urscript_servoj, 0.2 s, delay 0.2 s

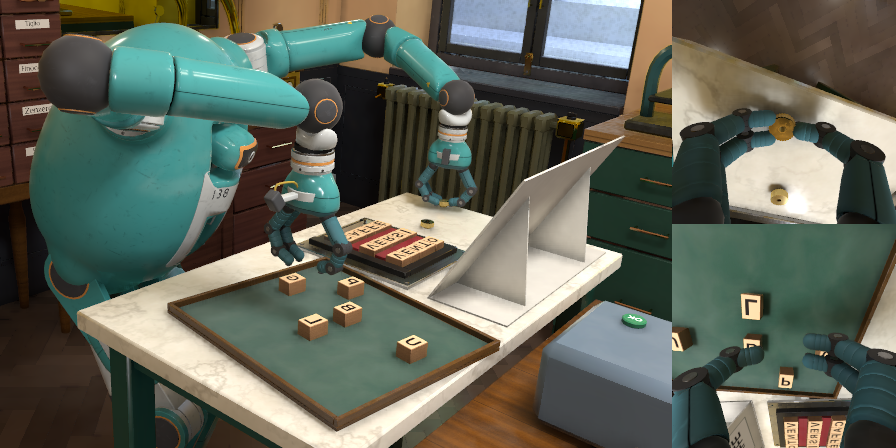R joints 113 100 -90 119 -77 81 65, 418 -355 84, 0 0 -100, -92 39 0, 38, tips 0 -28 129, 12 26 131, -12 26 131. L joints 112 69 -96 94 -79 73 41, 539 246 9, 0 1 -100, 99 -11 -1, 16, tips 0 17 128, 12 -16 131, -12 -15 130. Torso joints 416. Base. Camera 705 -1323 523, -23 91 -34, 96 27 6
servoj([1.9672, 1.7507, -1.5627, 2.0809, -1.3494, 1.4084, 1.1326]) # right
rq_move(179) # right
set_thumb([0.000, -0.028, 0.129]) # right
set_index([0.012, 0.026, 0.131]) # right
set_middle([-0.012, 0.026, 0.131]) # right
servoj([1.9524, 1.1964, -1.6775, 1.6468, -1.3854, 1.2696, 0.7115]) # left
rq_move(223) # left
set_thumb([0.000, 0.017, 0.128]) # left
set_index([0.012, -0.016, 0.131]) # left
set_middle([-0.012, -0.015, 0.130]) # left
set_torso([0.416])
set_base([0.000, 0.000, 0.0000])

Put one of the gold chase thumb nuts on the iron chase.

servoj([1.9655, 1.7506, -1.5640, 2.0802, -1.3499, 1.4066, 1.1314]) # right
set_middle([-0.012, 0.027, 0.131]) # right
servoj([2.0444, 1.2076, -1.6801, 1.6895, -1.3324, 1.3271, 0.8463]) # left
rq_move(253) # left
set_thumb([0.000, 0.013, 0.127]) # left
set_index([0.012, -0.012, 0.129]) # left
set_middle([-0.012, -0.011, 0.129]) # left
set_base([0.000, 0.000, -0.0001])
